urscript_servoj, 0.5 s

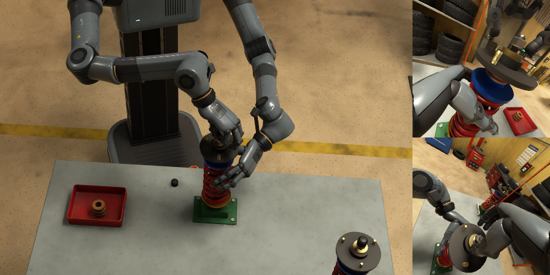R joints 74 29 -49 84 62 -74 23, 667 51 371, 0 0 -100, 77 63 0, 44, tips 17 17 124, 26 77 125, 6 77 125, -13 40 66. L joints 33 22 -13 80 81 -60 18, 663 42 232, -24 -85 -47, -96 28 -1, 96, tips 17 13 122, 29 -107 123, 6 -107 125, -13 -40 67. Torso joints 660. Base. Camera 1735 -347 1725, -61 20 -77, 27 96 3
servoj([1.2910, 0.5111, -0.8607, 1.4601, 1.0750, -1.2931, 0.4038]) # right
rq_move(139) # right
set_thumb([0.017, 0.017, 0.124]) # right
set_index([0.026, 0.077, 0.125]) # right
set_middle([0.006, 0.077, 0.125]) # right
set_ring([-0.013, 0.040, 0.066]) # right
servoj([0.5828, 0.3820, -0.2259, 1.4028, 1.4080, -1.0427, 0.3195]) # left
rq_move(0) # left
set_thumb([0.017, 0.013, 0.122]) # left
set_index([0.029, -0.107, 0.123]) # left
set_middle([0.006, -0.107, 0.125]) # left
set_ring([-0.013, -0.040, 0.067]) # left
set_torso([0.660])
set_base([0.000, 0.000, 0.0000])

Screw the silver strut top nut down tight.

servoj([1.3639, 0.4150, -0.8823, 1.2788, 1.0826, -1.2607, 0.3500]) # right
rq_move(140) # right
set_middle([0.006, 0.077, 0.124]) # right
servoj([0.5857, 0.3804, -0.2272, 1.3980, 1.4080, -1.0421, 0.3183]) # left
set_index([0.029, -0.107, 0.124]) # left
set_middle([0.006, -0.108, 0.124]) # left
set_base([0.000, 0.000, 0.0001])
